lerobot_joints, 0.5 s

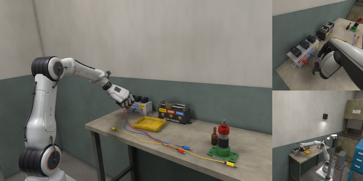R joints -21 15 95 -60 64 110, 719 120 944, 43 22 -88, 26 -96 -11, 11, tips 24 43 155, 25 90 157, 9 62 104, -14 56 90, -30 54 81. Torso joints 365. Base. Camera -213 -705 1355, 77 59 -24, 59 -80 -8
{"j1.pos": -20.8, "j2.pos": 15.2, "j3.pos": 95.3, "j4.pos": -60.2, "j5.pos": 64.5, "j6.pos": 109.7, "grip.pos": 8, "thumb_x.pos": 23.8, "thumb_y.pos": 43.4, "thumb_z.pos": 154.9, "index_x.pos": 24.6, "index_y.pos": 90.2, "index_z.pos": 156.6, "middle_x.pos": 9.0, "middle_y.pos": 61.6, "middle_z.pos": 104.2, "ring_x.pos": -13.9, "ring_y.pos": 56.0, "ring_z.pos": 90.3, "little_x.pos": -29.9, "little_y.pos": 54.5, "little_z.pos": 81.4, "t1.pos": 365.0, "forward.pos": 0.0, "left.pos": 0.0, "turn_left.pos": 0.0}

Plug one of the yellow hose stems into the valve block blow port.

{"j1.pos": -13.4, "j2.pos": -9.4, "j3.pos": 126.5, "j4.pos": -62.7, "j5.pos": 35.5, "j6.pos": 102.4, "grip.pos": 8, "thumb_x.pos": 24.0, "thumb_y.pos": 43.5, "thumb_z.pos": 155.0, "index_x.pos": 24.8, "index_y.pos": 90.0, "index_z.pos": 156.2, "middle_x.pos": 8.8, "middle_y.pos": 61.8, "middle_z.pos": 104.6, "ring_x.pos": -13.9, "ring_y.pos": 57.1, "ring_z.pos": 93.6, "little_x.pos": -30.4, "little_y.pos": 55.6, "little_z.pos": 85.1, "t1.pos": 364.9, "forward.pos": 0.1, "left.pos": 0.0, "turn_left.pos": 0.0}
